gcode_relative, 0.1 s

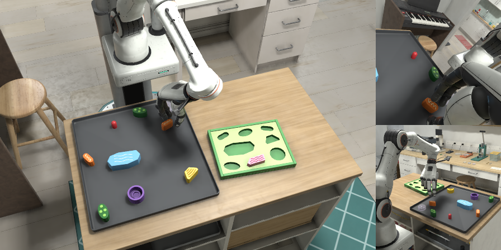R 520 37 952, 2 -1 -100, -90 -43 -1, 30, tips 21 41 177, 33 92 178, 9 93 178, -14 57 94, -30 55 84. Base. Camera 1370 -208 2040, -58 21 -79, 33 94 0

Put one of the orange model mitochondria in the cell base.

G91 G1 X-2.7 Y-1.6 Z0.2 A0.1 B0.0 C-2.2 S30.5
